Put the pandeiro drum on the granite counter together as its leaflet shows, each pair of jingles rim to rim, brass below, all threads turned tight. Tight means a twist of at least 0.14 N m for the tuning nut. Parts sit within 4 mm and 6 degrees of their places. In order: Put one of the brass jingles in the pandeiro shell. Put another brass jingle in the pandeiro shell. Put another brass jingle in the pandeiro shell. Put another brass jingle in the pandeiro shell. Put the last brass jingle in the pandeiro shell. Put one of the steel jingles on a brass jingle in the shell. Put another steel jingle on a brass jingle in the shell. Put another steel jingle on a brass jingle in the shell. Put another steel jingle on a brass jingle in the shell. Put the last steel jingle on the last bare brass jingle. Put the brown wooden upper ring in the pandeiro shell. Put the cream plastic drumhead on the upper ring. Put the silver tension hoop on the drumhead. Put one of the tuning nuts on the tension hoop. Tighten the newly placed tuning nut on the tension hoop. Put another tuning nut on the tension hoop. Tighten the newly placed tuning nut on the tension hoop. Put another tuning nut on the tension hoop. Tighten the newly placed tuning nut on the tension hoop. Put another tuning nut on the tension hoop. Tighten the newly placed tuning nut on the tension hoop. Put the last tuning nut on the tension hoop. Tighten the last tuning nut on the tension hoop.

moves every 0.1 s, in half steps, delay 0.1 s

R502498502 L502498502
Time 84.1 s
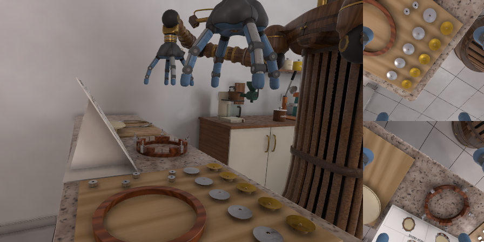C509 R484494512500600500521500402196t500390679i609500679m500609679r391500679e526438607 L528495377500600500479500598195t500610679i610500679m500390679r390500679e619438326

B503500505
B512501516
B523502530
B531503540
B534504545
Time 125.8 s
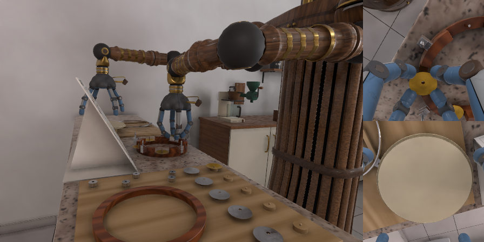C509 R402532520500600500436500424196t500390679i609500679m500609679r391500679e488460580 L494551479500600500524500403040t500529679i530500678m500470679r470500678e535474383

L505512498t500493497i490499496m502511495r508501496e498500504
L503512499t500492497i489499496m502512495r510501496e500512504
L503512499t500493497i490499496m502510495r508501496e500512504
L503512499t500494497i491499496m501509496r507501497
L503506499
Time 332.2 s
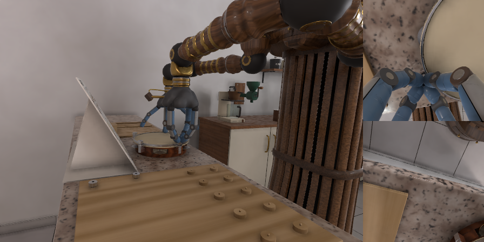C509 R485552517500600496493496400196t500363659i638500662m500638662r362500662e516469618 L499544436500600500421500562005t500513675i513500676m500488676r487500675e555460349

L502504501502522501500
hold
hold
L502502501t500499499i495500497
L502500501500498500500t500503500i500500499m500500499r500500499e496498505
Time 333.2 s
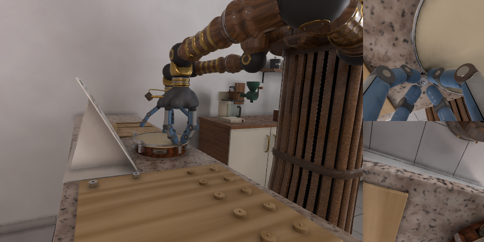C509 R485552517500600496493496400196t500363659i638500662m500638661r362500662e516470618 L499544436500600500422500563023t500522679i521500678m500479678r479500678e555460349

L503498499499408502500e500498500
L503498499499408502500m500501500
L503498499500408500500e500500500
L501498498500408500500
L501500498500408500500
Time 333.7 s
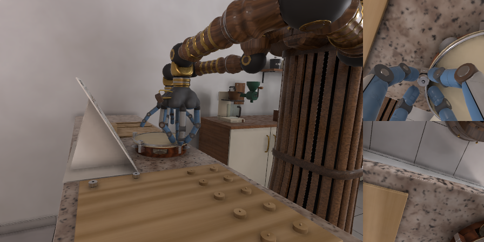C509 R485552517500600496493496400196t500363659i638500662m500638661r362500662e516470618 L499544436500600500402500479027t500523679i523500679m500477679r476500679e555459349

L503500499500408500500e497506503
L503498499500408500500e499498502
L503500499500408500500
L504500500500408500500e497506501
L502496501500408500500
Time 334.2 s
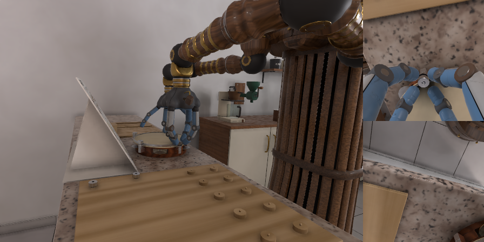C509 R485552517500600496493496400196t500363659i638500662m500638662r362500662e516471619 L499545436500600500456500410027t500523679i523500679m500477679r476500679e555460349

L503500499500408500500e499500502
L503502499500408500500
L500496500500410500500e497502501
L501496498502410501500
L503502499502408501500e500502500
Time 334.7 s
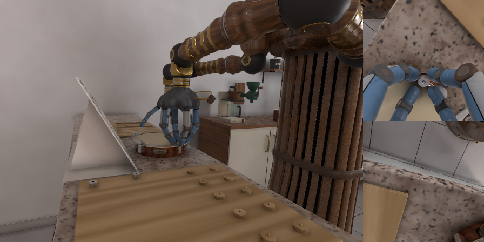C509 R485552517500600496493496400196t500363659i638500662m500638662r362500662e516470618 L499544436500600499543500410027t500523679i523500679m500477679r476500679e555460349

L504502500500408500500
L503496499500408500500e496504505
L503498499500408500500e500500500
L503500499500408500500
L503500499500408500500e500506500
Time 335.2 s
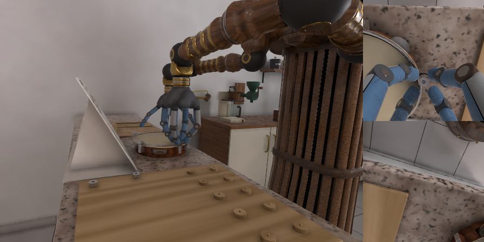C509 R485552517500600496494496400196t500363659i638500662m500638661r362500662e516469618 L499544436500600500597500477027t500523679i523500679m500477679r476500679e555460349

Rm501494504 L501498498502408501500
L503498499502408501500e500502500
L503498499500408500500
L503500499500410500500
L503500499500410500500e497508501
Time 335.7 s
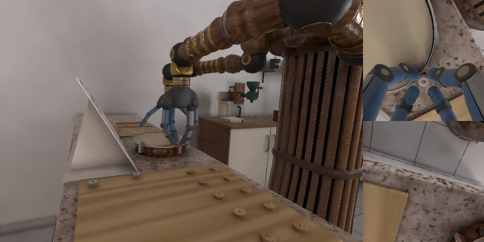C509 R485552517500600496493496400196t500363659i638500662m500638662r362500662e516470618 L499544436500600500579500562027t500523679i523500679m500477679r476500679e555460349

L503498499500408500500e499498502
L503500499500408500500
L503500499500408500500e500508500
L501496498500410500500
Rm500494504 L503498499500440500500e497502501
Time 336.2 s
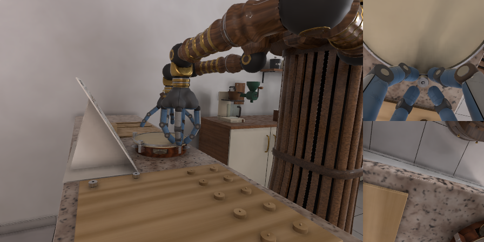C509 R485552517500600496493496400196t500363659i638500662m500638661r362500662e516470618 L499545436500600500501500600027t500523679i523500679m500477679r476500679e555462349

hold
L503500499499498502500
hold
Lt500498500i498500500m500502500r502500500
Lt500494500i494500500m500506500r505500500
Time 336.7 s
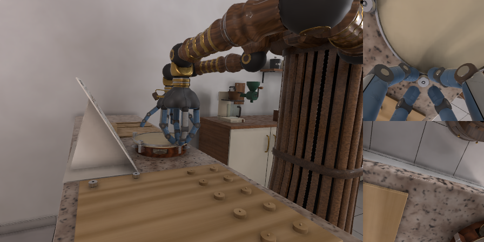C509 R485552517500600496493496400196t500363659i638500662m500638661r362500662e516469618 L499545436500600500474500597027t500523679i523500679m500477679r476500679e555462349

L502502501r505500500
L502502501500516500500t500495500i494500500m500506500r506500500
L501500498500536500500t500497498i496500498m500504498r504500498
Re479492482 L501498498500558500500t500495497i492500496m500509495r508500496e499498502
L503500499500580500500t500493496i490500494m500512493r510500494
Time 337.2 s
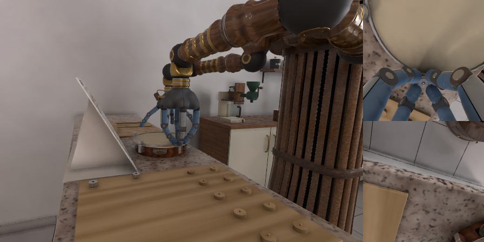C509 R485552517500600496493496400196t500363659i638500662m500638662r362500662e516469618 L499545436500600500488500599016t500517679i517500680m500482680r482500679e555462349

L503498499500590500500t500493496r510499494e500500500
L503498499502590501500t500492496i490501494m501511494r511499494e500498500
L503500499500590500500t500493496i492501495m501510495r509499495
Rm500495504 L503504499500592500500t500499499i498500499m501503498r502500499e496504505
L502504501501592498500t500499500i497500499r503499499
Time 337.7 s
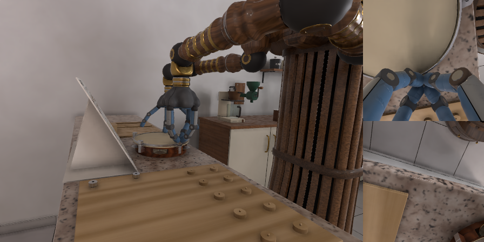C509 R485552517500600496493496400196t500363659i638500662m500638661r362500662e516469618 L499544436499600500565501576005t500512676i512500676m500488676r487501676e555461349

Re479492482 L502506501500592500500t500498499i496500498m500504498r504499498e497500503
Re481502483 L503504499500592500500i495500497m501505497r505499497
L503504499500590500500t500497498i494500497m501506497r506499497
Rm500493505 L503506499500590500500t500496498i493500496m501508496r507500496e500502500
L503504499500592500500
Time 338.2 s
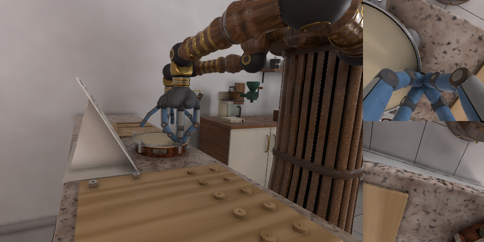C509 R485552517500600496493496400196t500363659i638500662m500639661r362500662e516470618 L499544436500600500600500497005t500512676i512500676m500488676r487501676e555460349

L503504499500592500500e496504505
Rm500492505 L501506498500590500500
L503506499500590500500r507499496e496506505
L503504499500592500500
L501504498500592500500e500500500
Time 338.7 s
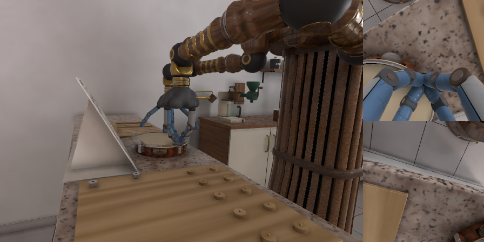C509 R485552517500600496494496400196t500363659i638500662m500638661r362500662e516469618 L499544436500600500561500420004t500512676i512500676m500488676r487501676e555460349

L501504498500590500500
L501504498500590500500e497502501
L501504498500592500500
Rm501493504 L503506499499592502500e500500500
L503504499501590503500
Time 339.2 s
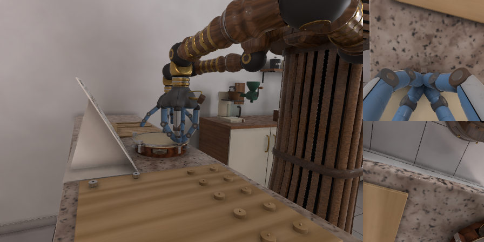C509 R485552517500600497494497400196t500363659i638500662m500638662r362500662e516469618 L499544436500600500476500403004t500512676i512500676m500488676r487500675e555460349

L503504499500590500500e500502500
Rm501494504 L501504498500592500500
L502504501500592500500e497504503
Rm500495504 L502504501500590500500
L502504501500590500500e497502503
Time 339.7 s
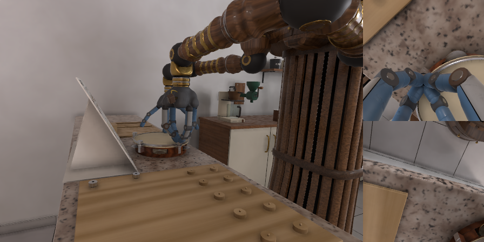C509 R485552517500600496493496400196t500363659i638500662m500637662r362500662e516470618 L499544436500600500410500457004t500512676i512500676m500488676r487500676e555459349

Rm500494504 L502504501502592501500
L502504501502592501500e499500502
L502504501502592501500
L502504501500592500500e500504500
Rm501494504 L502504501500590500500
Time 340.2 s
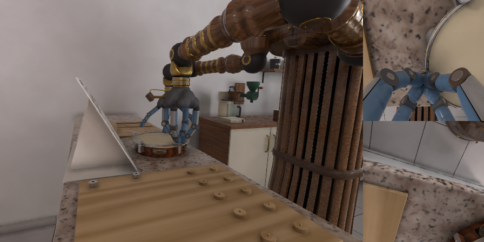C509 R485552517500600496493496400196t500363659i638500662m500638662r362500662e516470619 L499544436500600500410500543004t500511676i512500676m500488676r487500675e555459349

L502504501502566501500
L502504501502528501500
hold
hold
L502502501m500507496
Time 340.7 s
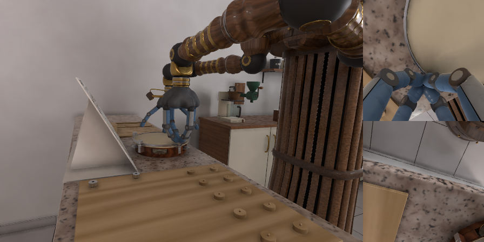C509 R485552517500600496493496400196t500363659i638500662m500638662r362500662e516470618 L499544436500600500440500580004t500511676i512500676m500488676r487500676e555459349

L502500501t500501500i498500498m500502498r502500499
L502500501500486500500t500508502i506500501m500494501r495500502
L502500501500468500500t500511503i510500503m500489503r490500503
L503500499502442501500t500511503i510500503m500489503r489500503e500504500
Rm500494504 L503500499502418501500t500505501m500491502r493500502
L504498500500410500500m500497501e500498500
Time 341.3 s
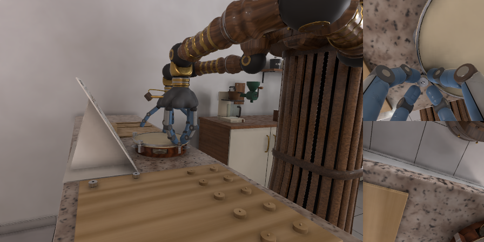C509 R485552517500600496493496400196t500363659i638500662m500638661r362500662e516470618 L499544436500600500417500556025t500523679i521500678m500478679r478500678e555460349

L503498499500408500500
L503498499500408500500e496502505
Rm500494504 L503500499500408500500
L503500499500408500500e498500504
L503500499500408500500
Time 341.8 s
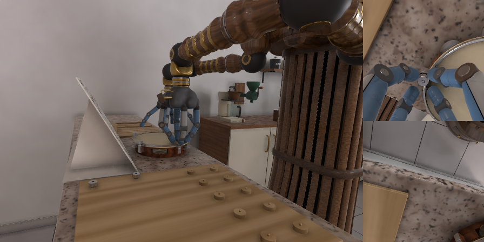C509 R485552517500600497493497400196t500363659i638500662m500638661r362500662e516469618 L499544436500600500405500470027t500523679i523500679m500476679r477500679e555460349

L503496499500408500500e497500503
L501498498500408500500
L503502499500408500500e496502505
L503502499500408500500
L502496501500408500500e499496502
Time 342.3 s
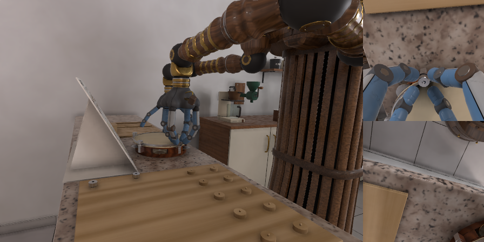C509 R485552517500600496493496400196t500363659i638500662m500638662r362500662e516470618 L499545436500600500464500407027t500523679i523500679m500476679r477500679e555460349

L503498499500408500500
L503498499500410500500e497502501
L501498498500410500500
L503502499501408498500e500498500
L503502499500408500500
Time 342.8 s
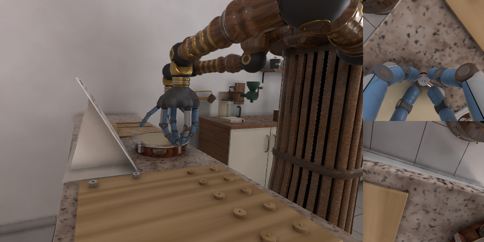C509 R485552517500600497493497400196t500363659i638500662m500638662r362500662e516469618 L499544436500600500550500414027t500523679i523500679m500476679r477500679e555459349

L503496499500408500500
L503496499502408501500e500502500
L503500499500408500500
L503500499500408500500e497500503
L503500499500408500500
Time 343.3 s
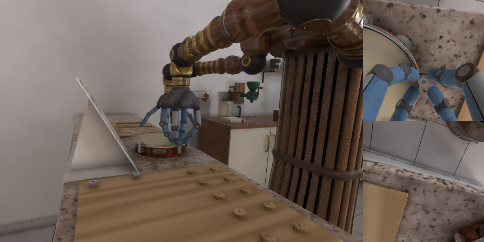C509 R485552517500600496493496400196t500363659i638500662m500638661r362500662e516470618 L499544436500600500599500486027t500523679i523500679m500476679r477500679e555459349

L503500499500408500500e501502498
L503500499500408500500
L503496499500410500500e500498500
L503498499502410501500
L503500499500408500500e500498500
